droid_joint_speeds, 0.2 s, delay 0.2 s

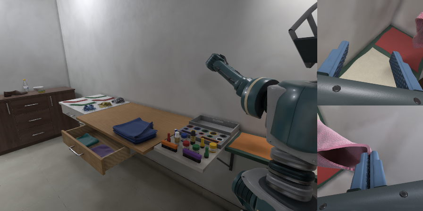R joints 122 13 -60 93 -99 98 -33, 419 36 1419, 69 33 -64, 58 28 77, 3. L joints 13 120 -36 134 73 15 -158, 419 289 1120, 76 -54 -36, -58 -81 0, 66. Torso joints 443. Base. Camera -654 -267 1403, 38 88 -29, 92 -40 -1

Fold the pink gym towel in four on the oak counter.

[0.02, -0.01, 0.01, 0.01, 0.01, 0.01, 0.02, 0.96, 0.03, 0.03, -0.05, 0.02, 0.00, 0.04, 0.00, 0.40, 0.000, -0.083, 0.022, 0.08]
